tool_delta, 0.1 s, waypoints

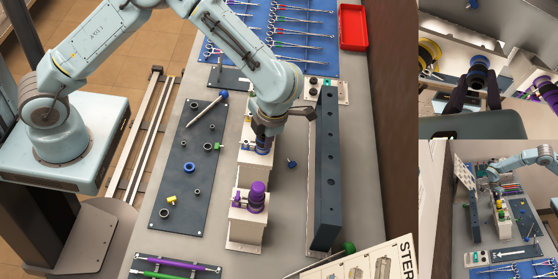R 137 755 607, -1 100 -1, 37 0 -93, 34. Base. Camera 917, 0 77 63, 100 0 0

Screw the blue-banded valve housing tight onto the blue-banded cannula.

R491496502499500557466 B500501500
